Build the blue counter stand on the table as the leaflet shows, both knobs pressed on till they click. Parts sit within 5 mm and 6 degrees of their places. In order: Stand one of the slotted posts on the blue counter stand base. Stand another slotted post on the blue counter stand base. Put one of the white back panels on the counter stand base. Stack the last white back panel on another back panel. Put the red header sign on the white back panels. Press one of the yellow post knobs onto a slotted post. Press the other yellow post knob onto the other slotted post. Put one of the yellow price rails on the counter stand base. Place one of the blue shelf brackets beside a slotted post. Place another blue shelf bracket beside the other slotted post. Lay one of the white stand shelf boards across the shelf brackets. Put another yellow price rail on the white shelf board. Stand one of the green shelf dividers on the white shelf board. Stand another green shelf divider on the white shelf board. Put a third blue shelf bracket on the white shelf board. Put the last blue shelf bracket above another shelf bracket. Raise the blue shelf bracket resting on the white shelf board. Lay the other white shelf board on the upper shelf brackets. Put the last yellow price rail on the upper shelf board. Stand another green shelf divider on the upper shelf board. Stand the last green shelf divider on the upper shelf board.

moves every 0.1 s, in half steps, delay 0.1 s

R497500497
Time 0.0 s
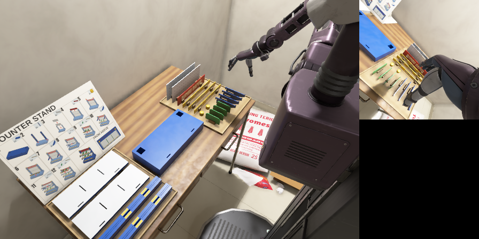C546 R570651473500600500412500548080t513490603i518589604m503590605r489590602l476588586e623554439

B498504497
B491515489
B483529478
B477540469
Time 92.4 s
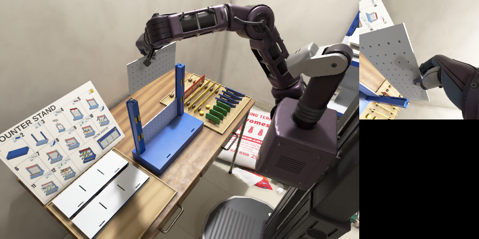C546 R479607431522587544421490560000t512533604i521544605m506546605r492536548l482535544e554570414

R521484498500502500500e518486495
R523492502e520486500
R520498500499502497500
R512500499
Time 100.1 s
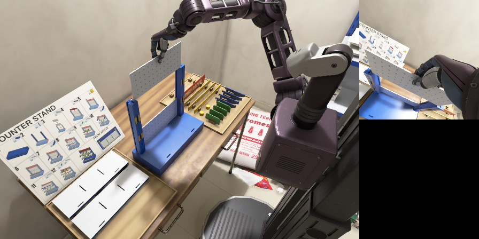C546 R484610432484596478423502564001t513532605i521545606m506546606r491533556l482533550e574575448

Ri499497498m500494497
R501494498t501510497i499496498l501500498
R499488497502500501500r500500498l500500498
R492482499506498501500r500500498
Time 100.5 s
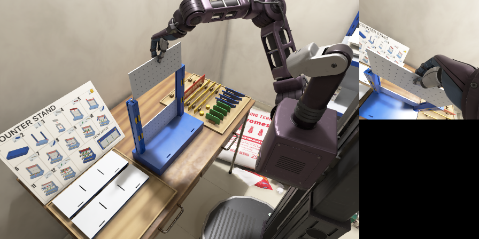C546 R484610432484596478423502564000t513534605i520546605m506545606r492533553l482533548e574575448

R485478500512498499500
R483482499511498496500r500500498l501501498
R487490499
R495496498503500499500
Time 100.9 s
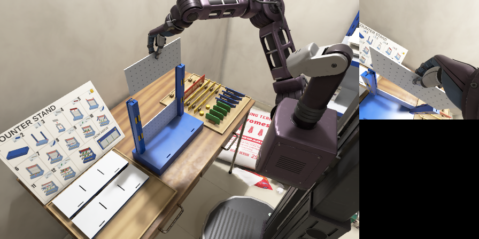C546 R482607433485597483422499563000t513534605i520546605m506545606r492533551l482533546e571575445

hold
Ri499496499r500501499l500501499
hold
hold
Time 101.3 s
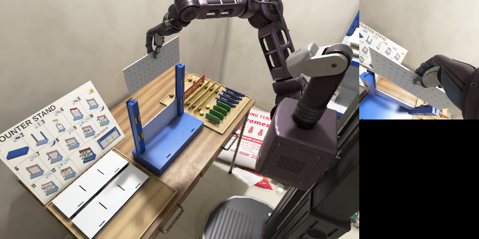C546 R481606433485598484422499563000t513534605i520546605m506545606r492533550l482534544e570574444

R501500498
Rr500501499
R501502498
hold
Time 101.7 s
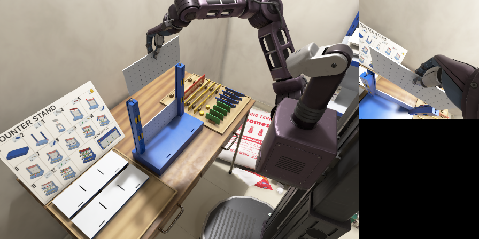C546 R481606433485598484422498563000t513534605i520546605m506545606r492534549l482535544e570575444

hold
hold
R501496498501494503500
R501492498501488503500
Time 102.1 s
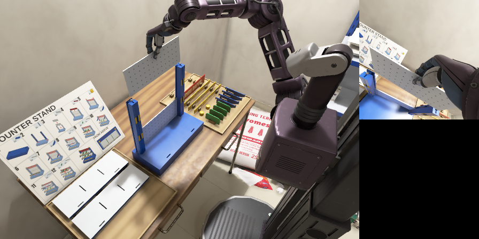C546 R481607433485598484422499563000t513534605i520546605m506545606r492535548l482535544e570575445

R501494498501488503500
R501498498501490503500
R500502496
R500504496
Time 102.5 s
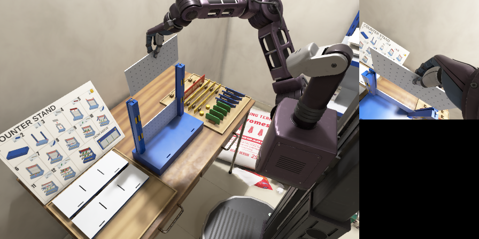C546 R481606433485598484418497557000t513534605i520546605m506545606r492535548l482535544e571576447

hold
hold
hold
hold
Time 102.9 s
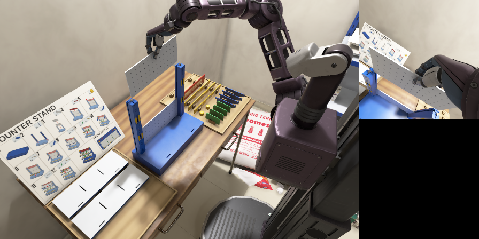C546 R481607433485597484417496556000t513534605i520546605m506545606r492535548l482535544e571576447

hold
hold
R502496496
hold
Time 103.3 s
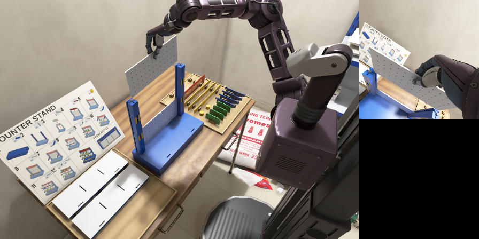C546 R481607433485597484417496556000t513534605i520546605m506545606r492535548l482535544e571576447

hold
hold
R500504496
R500508496
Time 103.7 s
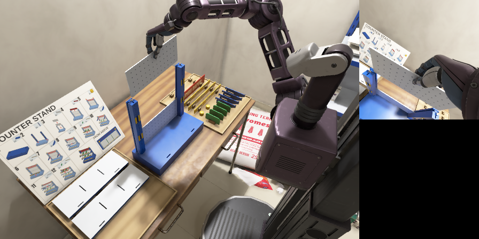C546 R481607433485597484417496556000t513534605i520546605m506545606r492535548l482535544e571576447

R500514496503500499500
R499516497t499510496m499495498
R500514496
R500512496
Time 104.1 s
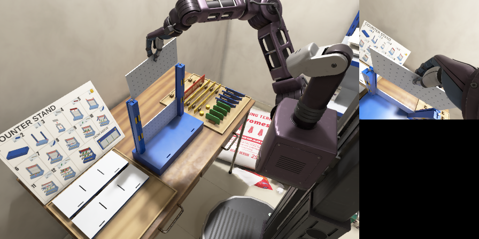C546 R481609433485598485417496556000t513534605i520546605m506545606r492535548l482535544e571576447

R502508496
R501504498
hold
hold
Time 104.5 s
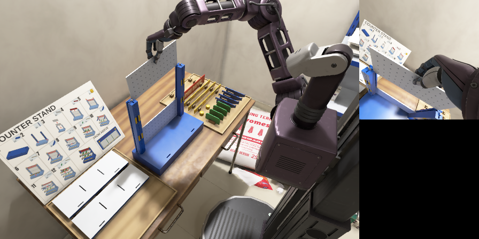C546 R481611433485598485417496556000t512534605i520546605m505545606r492535548l482535544e571577448

hold
R500502496
R500504496500502500500
R501508498497502503500
R504510500494500504500
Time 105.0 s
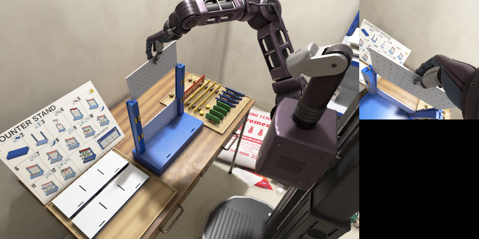C546 R480612433485598485418496557000t512534605i520546605m505545606r492535548l482535544e571577448

R505510502494500504500
R505508502494500504500
R504508502
R502506501497500503500
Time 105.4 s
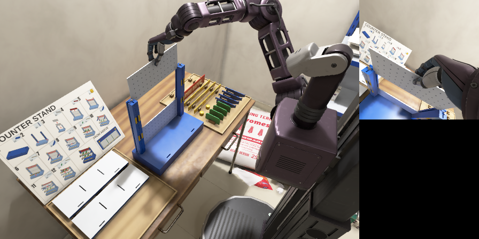C546 R481614433482596480418496557000t512534605i520546605m505545606r492535548l482535544e573578450

R503502499
hold
hold
hold
R501520498
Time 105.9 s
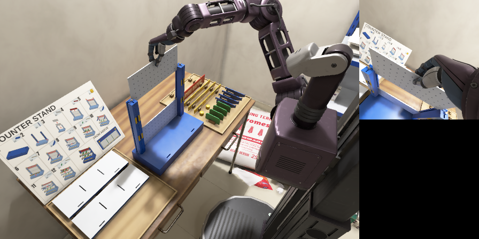C546 R481615434481596479418496557000t512534605i520546605m505545606r492535548l482535544e573579452

R501544498
R501566498t501509497e494524524
R499580497
R499586497
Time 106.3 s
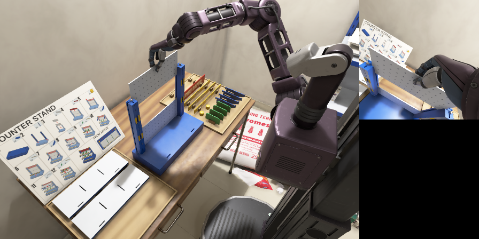C546 R481623434481596479418496557000t512534605i520546605m505545606r492535548l482535544e573582454

R502586496e486542527
R502584496499500502500
R501580498
R502566496e485536518
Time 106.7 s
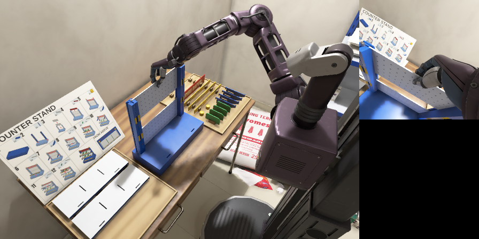C546 R481640434481596479418496557000t512534605i520546605m505545606r492535548l482535544e570589459

R502548496e490536517
R502532496e492528514
R501520498
R501510498
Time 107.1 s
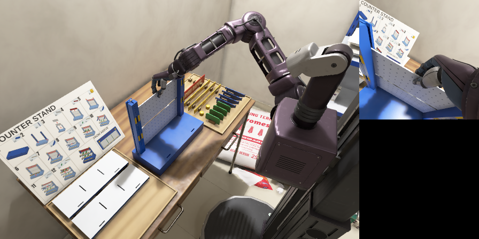C546 R481652434481596479418496557000t512534605i520546605m505545606r492535548l482535544e567596462

R501506498
hold
hold
Rt500507498m500496498
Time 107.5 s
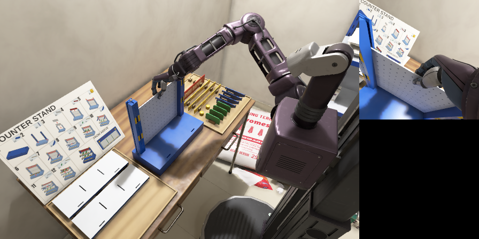C546 R481653434480596479418496557000t513533605i520546605m506545606r492535548l482535544e567597463

R501500498t500502499i500499499m500499499
Rt500499500i500501500m500501500
Rt500497500i500504500m500503500
Rt500495500i500505500m500505500
Rt500492499i500507500m500507499r500500502l500499503
Rt500495499i500504500r500500503
Rt500497500m500503500r500499503
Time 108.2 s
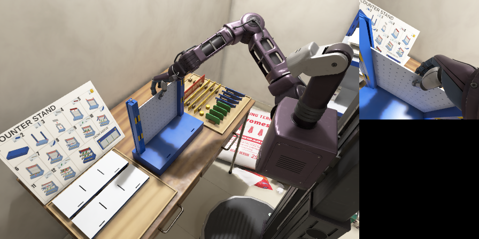C546 R481653434480596479418496557007t513530605i520550605m505549606r492535548l482535544e567597463

R500496496r500498503l500498503
R500492496r500498503
R501480498m500499500
R501466498l500500501
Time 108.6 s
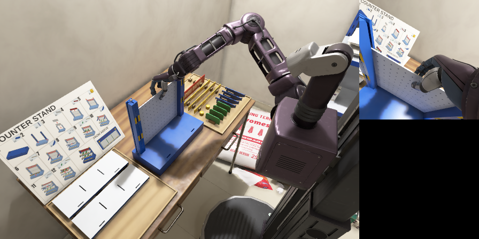C546 R481653434481596479418496557015t513525605i520553605m506553606r492533553l482532548e567597463

R499460506498502499500r500501501
R498460519
R495468546l501501501
R492472576r500500501
